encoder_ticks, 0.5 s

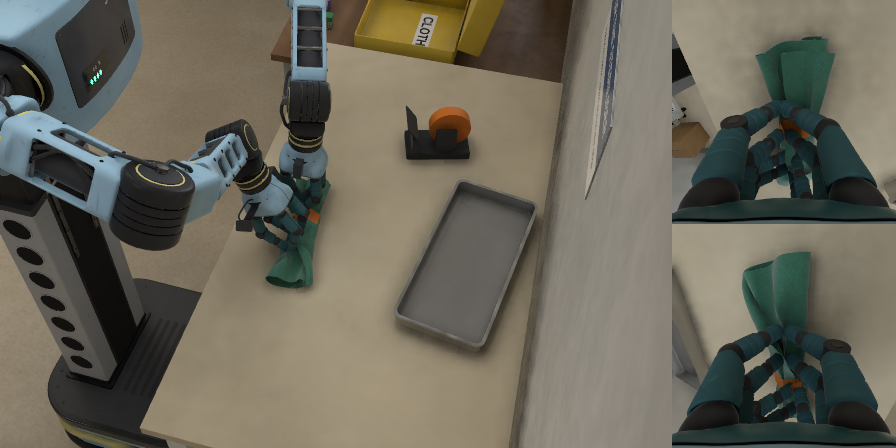R joints 86 17 -121 110 -132 69 112, 421 -32 33, 42 -2 -91, -91 4 -42, 0, tips 19 -8 131, 19 7 131, -19 8 131, -19 -7 131. L joints 74 31 -101 100 -101 67 73, 410 54 33, -6 -15 -99, 100 4 -7, 0, tips 19 2 131, 19 -7 133, -19 -6 132, -19 7 133. Torso joints 808. Base. Camera 750 -859 1145, -18 61 -77, 96 28 0
3030,2243,674,3304,546,2833,3321,0,19,-8,131,19,7,131,-19,8,131,-19,-7,131,2890,2404,902,3188,895,2813,2882,0,19,2,131,19,-7,133,-19,-6,132,-19,7,133,808,0,0,2048

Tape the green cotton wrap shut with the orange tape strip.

3030,2242,674,3304,546,2833,3321,0,19,4,125,19,-11,121,-19,-11,121,-19,12,121,2886,2403,898,3187,889,2808,2884,0,18,-28,109,19,36,95,-19,37,94,-19,-37,94,808,0,0,2048
